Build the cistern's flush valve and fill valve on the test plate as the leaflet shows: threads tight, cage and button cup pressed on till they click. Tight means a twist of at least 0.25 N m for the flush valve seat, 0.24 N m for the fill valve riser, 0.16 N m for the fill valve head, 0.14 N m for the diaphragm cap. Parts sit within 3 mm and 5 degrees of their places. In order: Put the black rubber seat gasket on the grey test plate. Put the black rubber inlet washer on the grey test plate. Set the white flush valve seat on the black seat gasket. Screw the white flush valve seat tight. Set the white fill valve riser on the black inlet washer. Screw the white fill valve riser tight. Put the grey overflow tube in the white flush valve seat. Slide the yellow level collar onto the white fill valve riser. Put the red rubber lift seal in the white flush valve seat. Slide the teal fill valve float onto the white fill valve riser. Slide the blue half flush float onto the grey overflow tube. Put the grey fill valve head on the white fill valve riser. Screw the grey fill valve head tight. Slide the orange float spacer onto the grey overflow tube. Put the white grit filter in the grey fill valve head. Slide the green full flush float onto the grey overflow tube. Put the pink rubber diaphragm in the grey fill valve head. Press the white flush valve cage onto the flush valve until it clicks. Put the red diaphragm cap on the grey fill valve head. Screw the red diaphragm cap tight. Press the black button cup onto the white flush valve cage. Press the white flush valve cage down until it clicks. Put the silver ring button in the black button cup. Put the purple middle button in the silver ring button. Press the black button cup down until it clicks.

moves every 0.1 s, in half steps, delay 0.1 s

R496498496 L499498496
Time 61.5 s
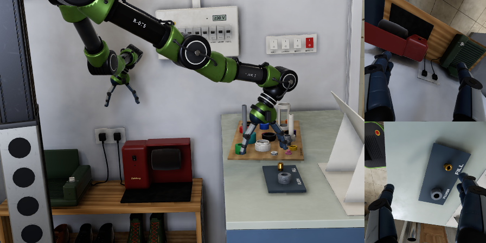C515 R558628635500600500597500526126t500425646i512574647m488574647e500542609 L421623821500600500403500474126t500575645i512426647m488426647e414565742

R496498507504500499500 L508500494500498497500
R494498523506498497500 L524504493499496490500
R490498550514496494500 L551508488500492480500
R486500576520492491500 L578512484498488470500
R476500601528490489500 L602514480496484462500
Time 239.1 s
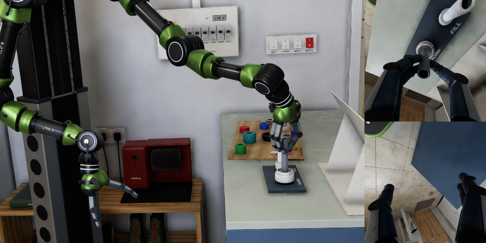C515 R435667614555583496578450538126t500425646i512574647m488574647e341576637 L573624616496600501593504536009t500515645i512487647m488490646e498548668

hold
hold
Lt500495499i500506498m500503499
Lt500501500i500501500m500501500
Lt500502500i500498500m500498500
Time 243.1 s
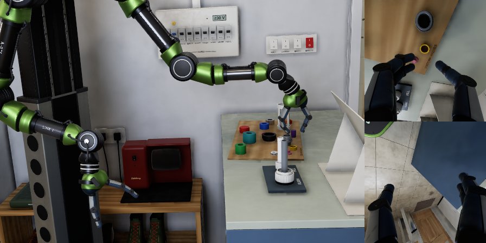C515 R435667615555583496578450538126t500425646i512574647m488574647e341576637 L599634697499600500600501505041t500530646i512471647m488471646e497568711

L497512503
hold
hold
hold
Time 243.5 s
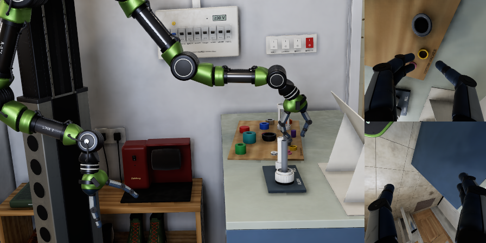C515 R435667615555583496578450538126t500425646i512574647m488574647e341576637 L599637698500600500600500505041t500530646i512471647m488471646e497568711

hold
hold
hold
L497498497
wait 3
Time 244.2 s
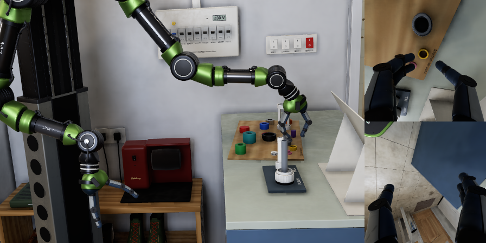C515 R435667615555583496578450538126t500425646i512574647m488574647e341576637 L599637698500600500600500505041t500530646i512471647m488471646e497568711

hold
L496510501
L493524501
L492540503499498499500
L493550501
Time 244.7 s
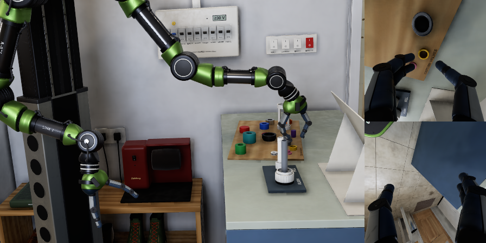C515 R435667615555583496578450538126t500425646i512574647m488574647e341576637 L599639698500600500600500505041t500530646i512471647m488471646e497568711

L494552503
L496546501
L497530500
hold
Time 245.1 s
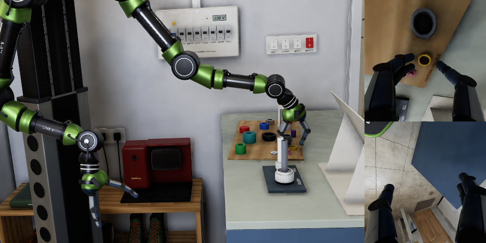C515 R435667615555583496578450538126t500425646i512574647m488574647e341576637 L598647698500600500600500506041t500530646i512471647m488471646e499567711

hold
hold
hold
Lt500496500i500505499m500504500
Lt500495500i500506499m500505500
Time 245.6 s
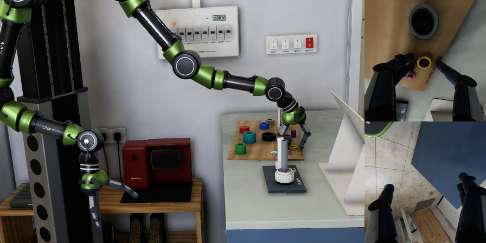C515 R435667615555583496578450538126t500425646i512574647m488574647e341576637 L598648698500600500600500506040t500529646i512471647m488472646e499567711

Lt500495500
Lt500495500i500505500m500505500
Lt500495500i500504500m500505500
Lt500495500i500504500m500505500
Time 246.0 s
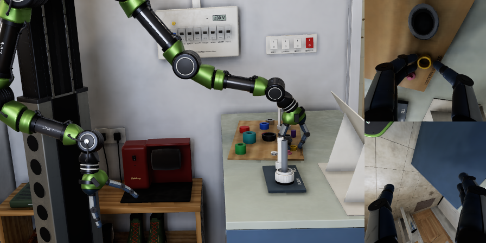C515 R435667615555583496578450538126t500425646i512574647m488574647e341576637 L598649698500600500600500506027t500523646i512478646m488478646e499567711

Lt500495500i500505500m500505500
Lt500495500m500505500
Lt500500499i500499500m500505500
Lt500497498i500502499m500501499
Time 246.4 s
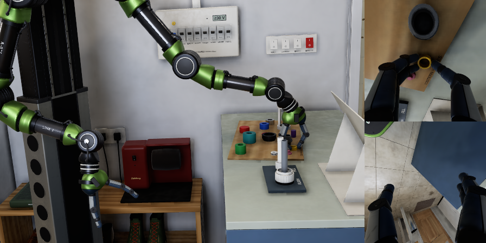C515 R435667615555583496578450538126t500425646i512574647m488574647e341576637 L598648698500600500600500506022t500520646i512480647m488482647e499567711

Lt500494497i500505498m500503498
Lt500491497i500507498m500504498
L497496500t500493499i500505499m500504499
L497482500t500494499
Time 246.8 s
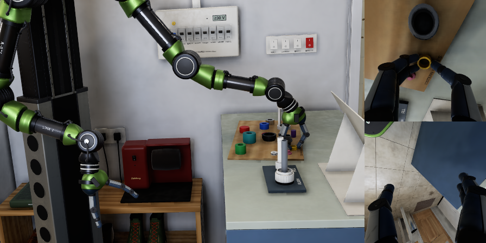C515 R435667615555583496578450538126t500425646i512574647m488574647e341576637 L598648698500600500600500506021t500519645i512480646m488482646e499567711

L497468500i500506499
L496448493500498500500i500506498m500505498
L491432483500496500500
L484416462500488500500
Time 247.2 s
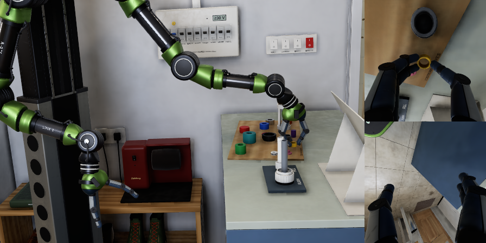C515 R435667615555583496578450538126t500425646i512574647m488574647e341576637 L598641696500600500600500507020t500519645i512480646m488482646e497568711

L476408442500480500500t500494498i500506498
L470404425500472500500t500493497i500507498
L466404412500466500500t500492497m500506498
L463410404500462500500
